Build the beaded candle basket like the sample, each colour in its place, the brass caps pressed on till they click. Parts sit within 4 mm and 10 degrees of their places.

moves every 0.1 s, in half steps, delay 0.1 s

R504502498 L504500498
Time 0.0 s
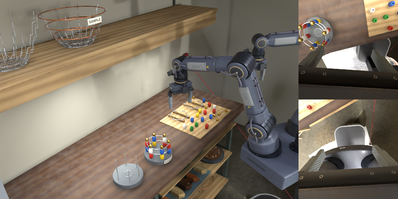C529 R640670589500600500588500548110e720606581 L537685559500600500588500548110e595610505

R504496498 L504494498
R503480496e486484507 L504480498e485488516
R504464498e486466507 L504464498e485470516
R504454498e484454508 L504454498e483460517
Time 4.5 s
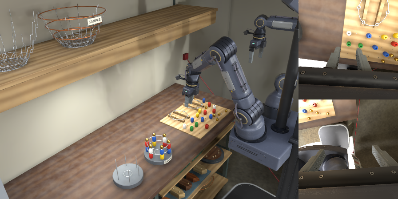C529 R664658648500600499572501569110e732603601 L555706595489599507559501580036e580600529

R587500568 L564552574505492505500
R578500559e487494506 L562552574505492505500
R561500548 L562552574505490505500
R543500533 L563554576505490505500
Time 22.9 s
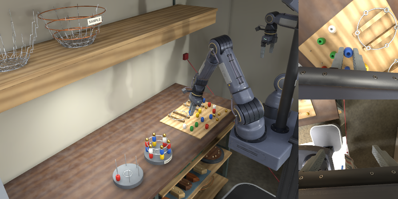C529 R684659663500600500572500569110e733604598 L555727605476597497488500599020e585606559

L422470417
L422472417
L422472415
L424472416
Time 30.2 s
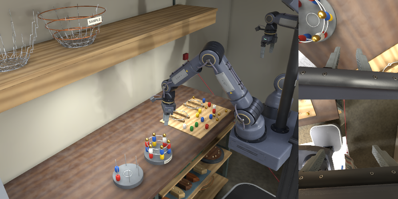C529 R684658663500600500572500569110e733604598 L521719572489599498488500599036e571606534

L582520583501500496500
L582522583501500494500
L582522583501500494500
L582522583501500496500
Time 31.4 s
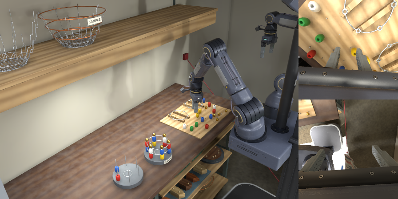C529 R684659663500600500572500569110e733604598 L569732623499600499488501599036e583615571

L517526515e487532529
hold
L502506498
hold
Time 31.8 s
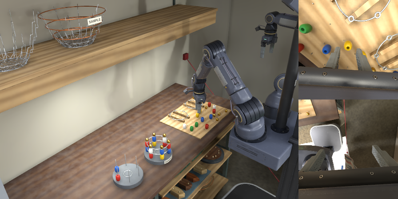C529 R684659663500600500572500569110e733604598 L572737626500600500488500599036e582618574

hold
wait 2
L497500494
hold
hold
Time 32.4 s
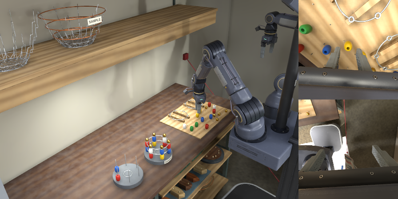C529 R684659663500600500572500569110e733604598 L572737626500600500488500599036e582617574

hold
L501522496
L501542496
L501546496
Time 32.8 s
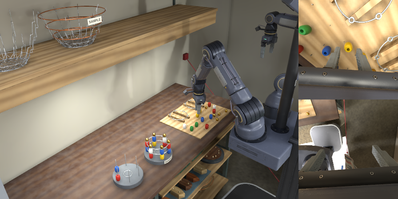C529 R684659663500600500572500569110e733604598 L572742626500600500488500599036e582620576

L500536498
L502522498
hold
L502500498
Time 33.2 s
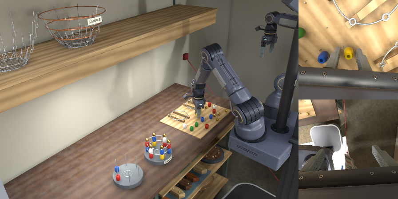C529 R684659663500600500572500569110e733604598 L572745626500600500488500599036e581623579

L502500498500500500474
hold
hold
hold
hold
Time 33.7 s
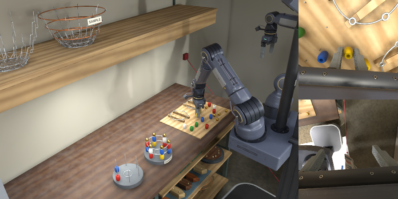C529 R684659663500600500572500569110e733604598 L572745626500600500488500599020e581623579

hold
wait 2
L499482496
L499458494
L489430486
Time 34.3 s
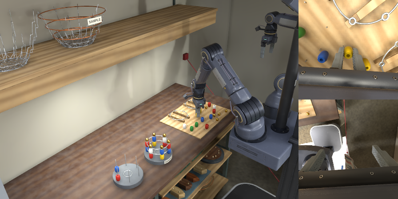C529 R684659663500600500572500569110e733604598 L572741626500600500488500599019e582620576

L476416470
L454428447
L436450428
L424468416500500500500
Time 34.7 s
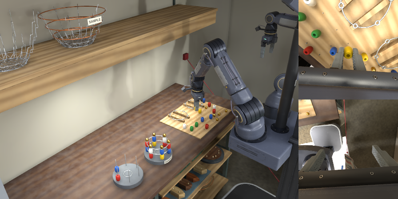C529 R684659663500600500572500569110e733604598 L565728619500600500488500599019e579611562

L421476413
L421478413
L421476413
L421476413
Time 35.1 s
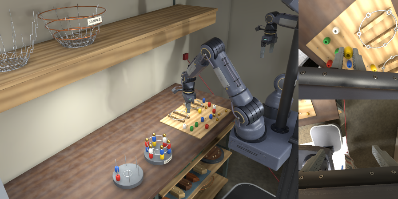C529 R684659663500600500572500569110e733604598 L547722599500600500488500599019e574607548

L421476413
L423478414
L423478414
L421478413e473512462
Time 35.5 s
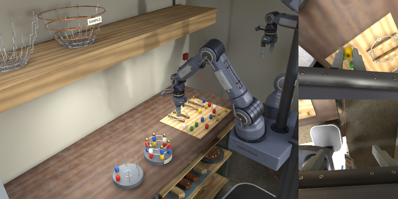C529 R684658663500600500572500569110e733604598 L533717584500600500488500599019e572606535

L422478415
L423480414
L423482414
L423490412
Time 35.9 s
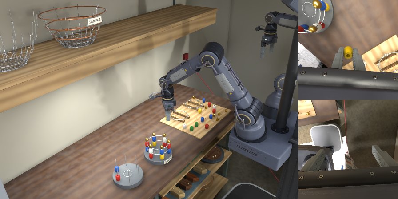C529 R684658663500600500572500569110e733604598 L516713566500600500488500599019e569607526

L423498414
L421506413
L423510414
L423512414
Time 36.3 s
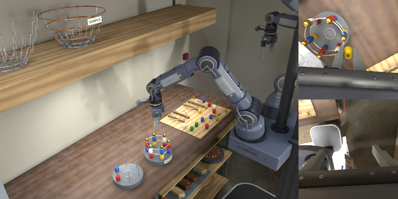C529 R684658663500600500572500569110e733604598 L500712549500600500488500599019e562611523

L421512413
L423512414
L421514413
L421514413
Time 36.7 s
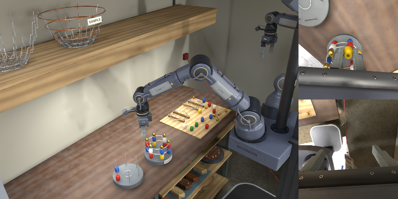C529 R684658663500600500572500569110e733604598 L483714531500600500488500599019e553621519

L426512418
L436510426
L446508437
L464506458
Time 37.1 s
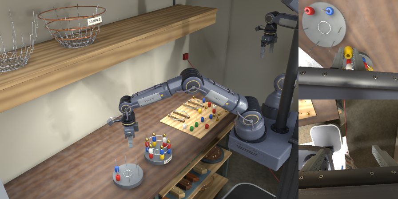C529 R683658663500600500572500569110e733604598 L467717514501600500488500599019e543635515

L479504473
L494502489
L501500496
hold
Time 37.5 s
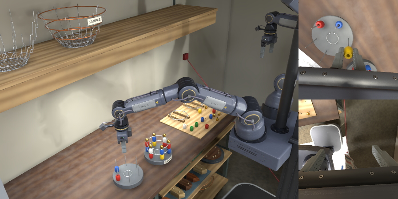C529 R683658663500600500572500569110e733604598 L463717510500600500488500599019e541640513

hold
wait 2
L506500501
L509500503
hold
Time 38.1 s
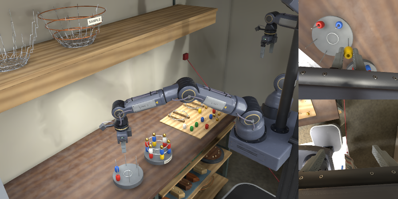C529 R683658663500600500572500569110e733604598 L463717510500600500488500599019e541639514

L508500501
hold
hold
L506516499
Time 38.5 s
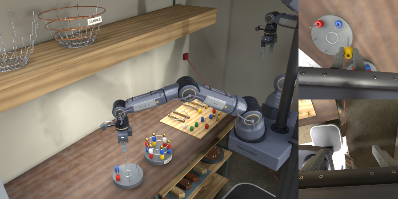C529 R683658663500600500572500569110e733604598 L464717511500600500488500599019e542638514

L506532497
L506552497
L504562499
L504578501
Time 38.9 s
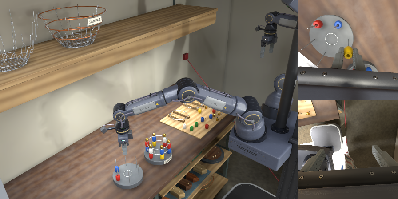C529 R683658663500600500572500569110e733604598 L464724510500600500488500599019e540642513

L504582499
L504566499
L504544499500500500517
L504518499
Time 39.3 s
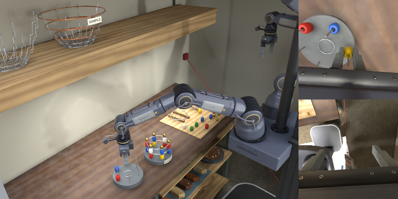C529 R683658663500600500572500569110e733604598 L464739510500600500488500599019e537649514

L506506499
hold
hold
hold
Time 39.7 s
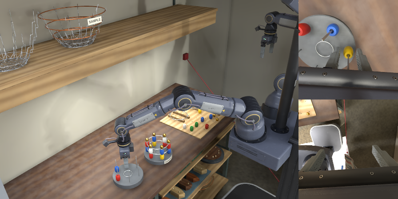C529 R683658663500600500572500569110e733604598 L464741510500600500488500599036e537649514

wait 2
L504482499
L504458499
L504424499
L508404501
